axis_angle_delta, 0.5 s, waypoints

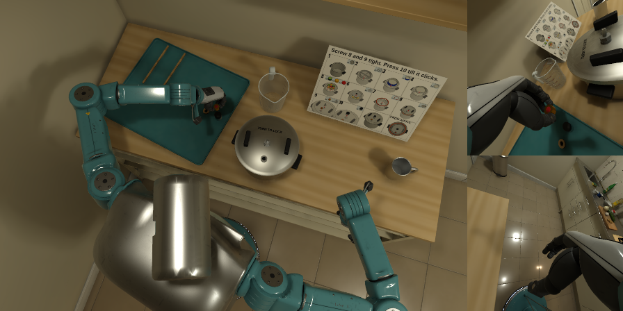R 330 -382 237, 14 27 -95, -41 -86 -30, 66, tips 15 7 124, 21 88 125, 4 88 125. L 485 208 203, 0 1 -100, -92 39 0, 13, tips 15 -32 124, 24 -61 126, 6 -59 124. Base. Camera 60 -190 1395, 23 19 -95, 51 -86 -5

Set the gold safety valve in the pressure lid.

right position: 0.0 0.0 0.0; gripper: 6.6; thumb: -0.1 -0.1 0.0; index: 0.0 0.0 0.0; middle: 0.0 0.0 0.0
left position: -3.5 -11.2 2.2; rotation: -0.01 0.00 1.00 15.8; gripper: 0.0; thumb: 0.1 -1.4 -0.4; index: -0.2 0.8 -0.2; middle: 0.0 0.5 -0.2
base: 0.0 0.0 0.0
